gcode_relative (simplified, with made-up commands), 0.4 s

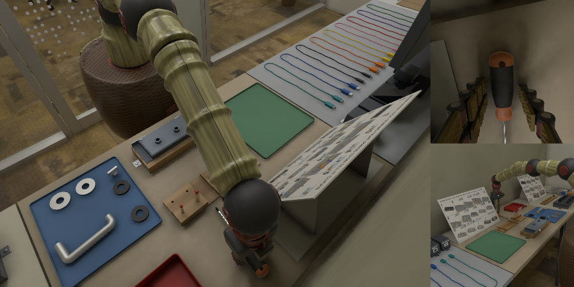R 773 -324 851, 3 10 -99, -33 -94 -11, 45. Base. Camera 826 -517 1479, -39 50 -77, 80 60 -1

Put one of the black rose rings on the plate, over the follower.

G91 G1 X-25.2 Y-7.7 Z51.0 A-0.7 B0.0 C-6.8 S56.4
